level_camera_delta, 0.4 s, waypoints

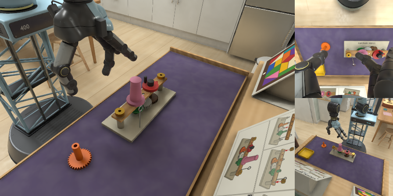R -128 276 398, 0 100 0, 60 0 80, 83, tips 0 -61 176, 30 125 157, 0 45 178, -30 125 157. Camera 1277, 3 65 76, 100 -4 0

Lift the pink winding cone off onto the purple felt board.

R522495512500508499476t500515500i500500500m500489500r500500500
